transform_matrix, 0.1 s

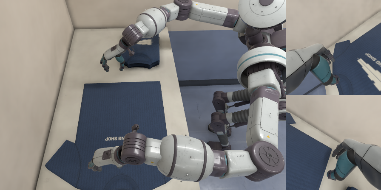R 874 251 159, 0 -1 -100, 96 26 0, 60, tips 22 18 153, 30 98 155, 6 98 154. L 688 800 172, -2 -1 -100, -97 -26 2, 59, tips 21 -18 153, 30 -98 155, 6 -98 154. Base. Camera 475 1052 1049, 16 -59 -79, -96 -27 0
right matrix: -0.264 0.965 0.000 0.874 0.965 0.264 -0.005 0.251 -0.005 -0.001 -1.000 0.159; gripper: 0.060; thumb: 0.022 0.018 0.153; index: 0.030 0.098 0.155; middle: 0.006 0.098 0.154
left matrix: 0.261 -0.965 -0.017 0.688 -0.965 -0.261 -0.007 0.800 0.002 0.018 -1.000 0.172; gripper: 0.059; thumb: 0.021 -0.018 0.153; index: 0.030 -0.098 0.155; middle: 0.006 -0.098 0.154
base: 0.000 0.000 0.000

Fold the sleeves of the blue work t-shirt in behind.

right matrix: -0.286 0.958 0.006 0.902 0.958 0.286 0.003 0.269 0.001 0.007 -1.000 0.136; thumb: 0.021 0.018 0.153
left matrix: 0.285 -0.959 -0.001 0.719 -0.959 -0.285 0.002 0.817 -0.002 0.000 -1.000 0.145; gripper: 0.060; thumb: 0.022 -0.018 0.153
